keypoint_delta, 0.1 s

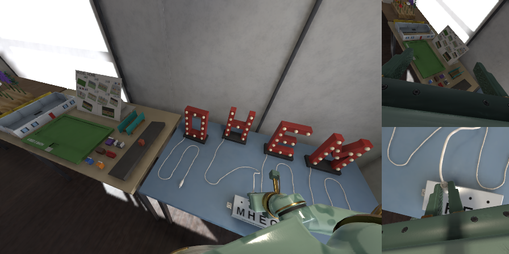R 246 574 203, -3 87 49, 100 0 5, 11. L -523 70 105, -38 29 88, 86 -23 45, 110. Base. Head -17 44. Camera 686, 0 70 72, 100 0 0

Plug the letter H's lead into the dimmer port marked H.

R509509474503481529480480530 L500500500 B500500500 E501500
